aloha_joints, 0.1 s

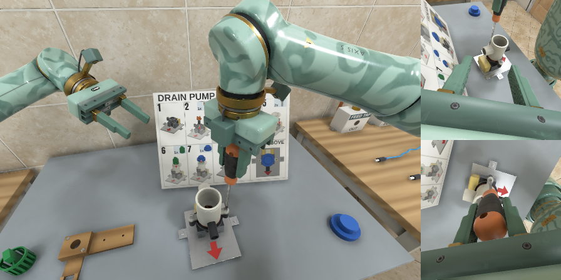R joints 110 12 -77 98 -126 130 81, 437 1 234, -1 0 -100, -63 -78 0, 33. L joints 93 58 -69 84 -69 106 -108, 503 225 262, -23 -85 -47, -97 26 0, 54. Torso joints 242. Base. Head 8 39. Camera 194 12 487, 77 10 -63, 13 -99 0
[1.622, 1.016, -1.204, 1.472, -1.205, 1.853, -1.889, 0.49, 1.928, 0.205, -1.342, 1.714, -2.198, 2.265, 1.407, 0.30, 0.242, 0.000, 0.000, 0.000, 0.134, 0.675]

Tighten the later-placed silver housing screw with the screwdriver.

[1.625, 1.017, -1.202, 1.473, -1.206, 1.855, -1.887, 0.49, 1.969, 0.215, -1.383, 1.710, -2.123, 2.196, 0.954, 0.21, 0.240, 0.000, 0.000, 0.000, 0.133, 0.675]
